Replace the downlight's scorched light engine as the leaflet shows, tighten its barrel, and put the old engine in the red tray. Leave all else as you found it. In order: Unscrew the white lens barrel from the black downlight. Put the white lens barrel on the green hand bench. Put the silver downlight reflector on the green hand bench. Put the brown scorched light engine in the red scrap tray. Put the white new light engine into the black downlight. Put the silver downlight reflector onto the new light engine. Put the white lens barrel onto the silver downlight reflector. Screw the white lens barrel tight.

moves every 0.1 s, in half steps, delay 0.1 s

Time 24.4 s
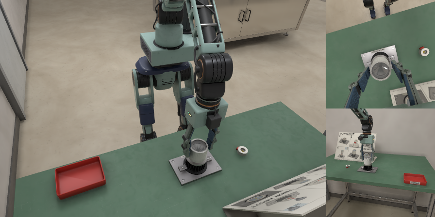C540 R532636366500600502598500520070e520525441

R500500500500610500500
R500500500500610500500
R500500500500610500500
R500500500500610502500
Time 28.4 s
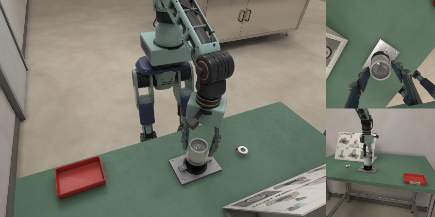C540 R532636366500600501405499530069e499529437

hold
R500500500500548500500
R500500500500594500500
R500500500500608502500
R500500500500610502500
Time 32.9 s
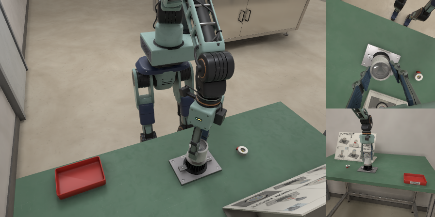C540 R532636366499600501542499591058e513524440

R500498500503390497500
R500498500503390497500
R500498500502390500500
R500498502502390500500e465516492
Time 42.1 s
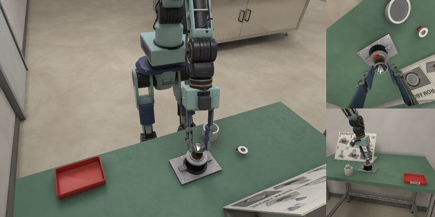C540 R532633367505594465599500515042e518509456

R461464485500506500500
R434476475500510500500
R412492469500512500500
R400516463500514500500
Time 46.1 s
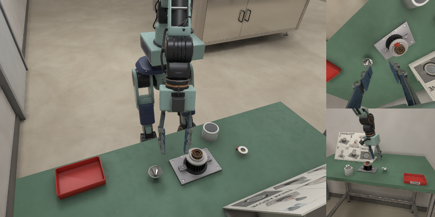C540 R516631363501594466600501506057e512510454

R582510537502488500500
R556520525502490500500
R528522512501494498500
R509516504
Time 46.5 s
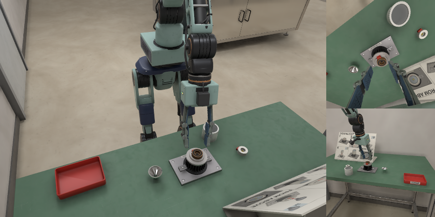C540 R531633370504594467599501514054e519508458

hold
R500500500
hold
hold
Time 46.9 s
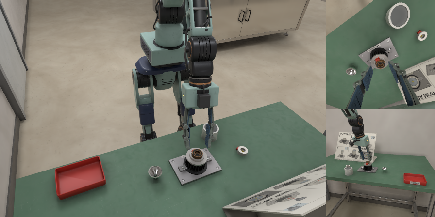C540 R531634370505594467599500515054e519509457

hold
R501512496498500500496
R502522491498500500491
R501528489
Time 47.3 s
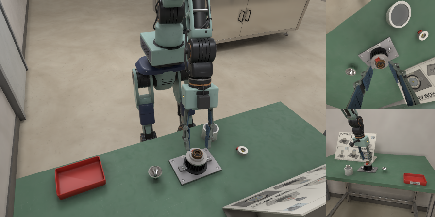C540 R531636370505594466599500515051e519509456

R502526491
R501516496
hold
hold
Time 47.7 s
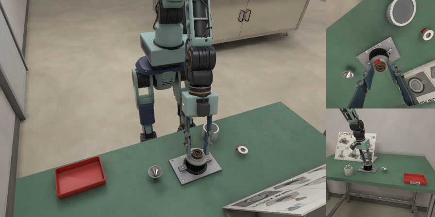C540 R532640368505594466599500515045e519512453

R500500500500498500478
R500500500
hold
hold
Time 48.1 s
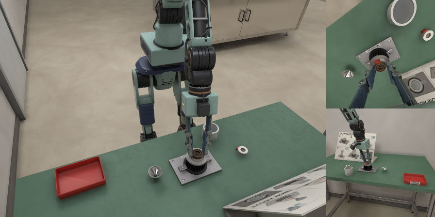C540 R532640368505594466599500515033e519512453

hold
hold
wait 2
R500484500
R498468499500502500500
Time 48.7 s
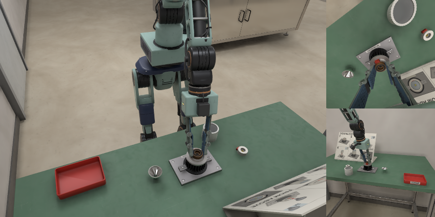C540 R532640368505594466599500515032e519512453

R485460498500506500500
R468464496502508500500
R448470490502510500500
R433476488502512500500
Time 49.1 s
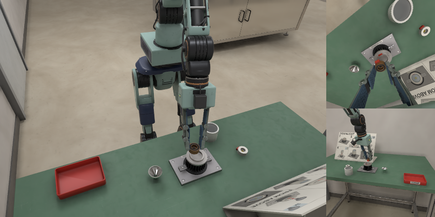C540 R527632367503594467599500511032e518509456

R418482486500514500500
R407488484500516500500
R397492483500516502500
R390496482500518502500
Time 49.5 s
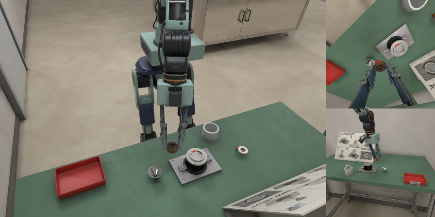C540 R508628364500594467600500500032e511508457

R388502481500520500500
R386506479500520500500
R384510480498518500500
R386512481498518500500
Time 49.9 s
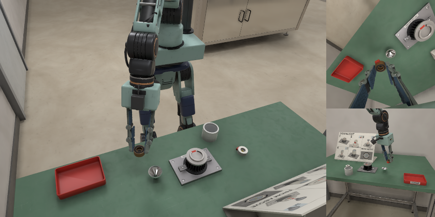C540 R484629360495595468599500486032e503511453

R384516482499520502500
R388522481499520502500
R392526482498518500500
R399530484498518500500
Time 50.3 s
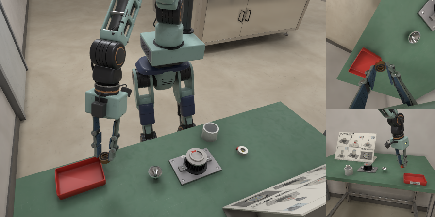C540 R460633356490595469596500472032e493518448

R412536485498516500500
R431540486498514500500
R455536493499510502500
R479530497499506502500
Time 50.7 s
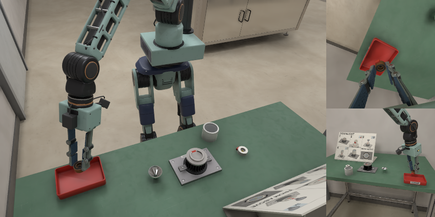C540 R441642353487594470592500461032e484529441

R493516498
hold
R500500500
hold
R500502502
R504512501
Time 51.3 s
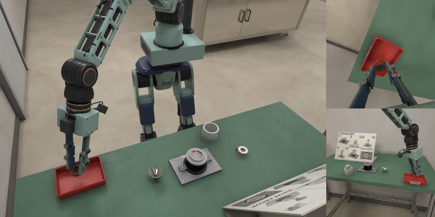C540 R440644353486594469591500460032e483531441

R508524498
R508534498
R504538499
R500532500
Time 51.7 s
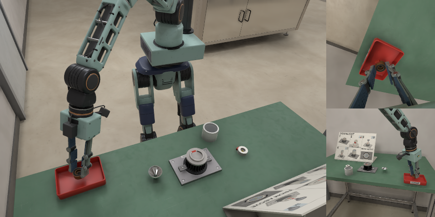C540 R441650353486594470591501460032e483534439

R500522498
R500510500
R500504502
hold
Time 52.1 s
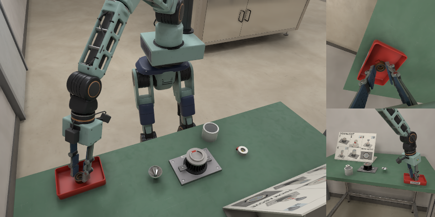C540 R441653353486594469591500460032e483535438

hold
R500504502500500500513
hold
hold
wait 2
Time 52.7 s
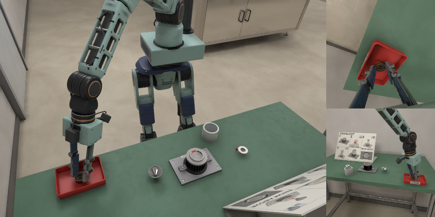C540 R441653353486594469591500460032e483535438

hold
hold
hold
hold
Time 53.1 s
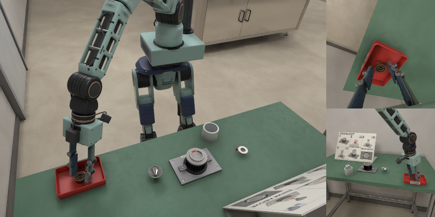C540 R442654353486594469591500460045e483535438

hold
R500482500
R502462501
R516448504502496500500
R533444508502492500500
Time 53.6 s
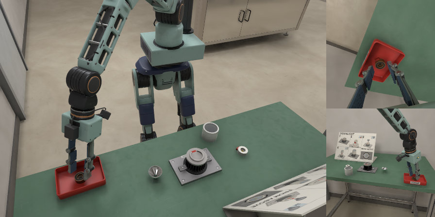C540 R442649353486594469592500460045e483533439

R559450514502488500500
R580460521504484499503
R597470523504480499500
R605476525504480499500
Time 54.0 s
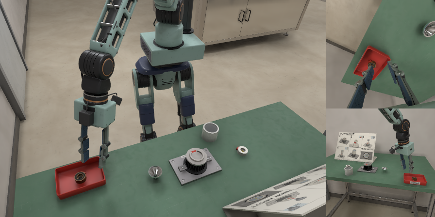C540 R456639357489595469595501469048e489523444

R612480528504480499500
R614484529504480499500
R616488529504478499500
R619490530504478499500
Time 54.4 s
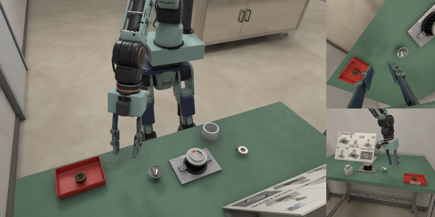C540 R480634363494595470599501485048e499514450

R619492530504478499503
R619494530502478500500
R616498529502478500500
R616500529502478500500
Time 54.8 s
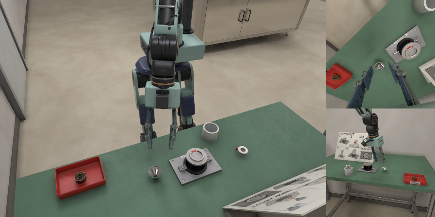C540 R509633370500596471600501503051e510508456

R618500528502478500500
R617504530502478500500
R619506530501478498500
R617508530500480498503
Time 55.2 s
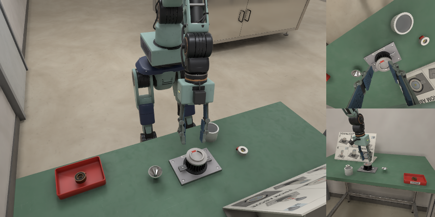C540 R531633375504596472598501518051e517507459

R614512529500480498500
R613516530500478498503
R605520525500480498500
R597526525500482498500
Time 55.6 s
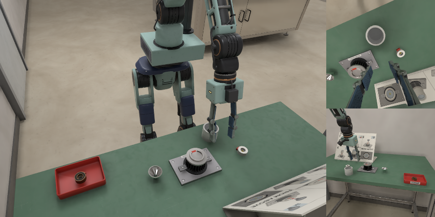C540 R555636381509596472594501533055e526508460

R584534522500482500500
R566540516498484500500
R544538510498490499500
R522532507500494498500
